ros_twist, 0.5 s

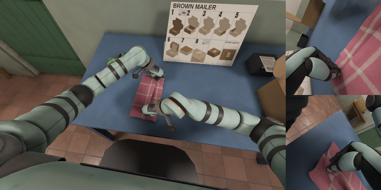R 318 22 22, 14 -2 -99, 7 100 -1, 0, tips 11 35 106, 17 43 106, 2 42 107. L 532 0 23, 21 -2 -98, 7 100 0, 0, tips 11 -35 104, 17 -39 104, 4 -42 106. Base. Head 9 54. Camera 122 11 562, 48 9 -87, 15 -99 -2

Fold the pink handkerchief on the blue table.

right_twist: {linear: {x: -0.001, y: -0.004, z: -0.002}, angular: {x: 0.00, y: 0.00, z: 0.00}}
right_gripper: {position: 0.000}
right_thumb: {thumb_x: 0.000, thumb_y: 0.000, thumb_z: 0.000}
right_index: {index_x: 0.000, index_y: 0.000, index_z: 0.000}
right_middle: {middle_x: 0.000, middle_y: 0.000, middle_z: 0.000}
left_twist: {linear: {x: 0.001, y: -0.005, z: -0.001}, angular: {x: 0.00, y: 0.00, z: 0.00}}
left_gripper: {position: 0.000}
left_thumb: {thumb_x: 0.000, thumb_y: 0.000, thumb_z: 0.000}
left_index: {index_x: 0.000, index_y: 0.000, index_z: 0.000}
left_middle: {middle_x: 0.000, middle_y: 0.000, middle_z: 0.000}
cmd_vel: {linear: {x: 0.000, y: 0.000}, angular: {z: 0.000}}
head: {pan: 0.00, tilt: 0.00}
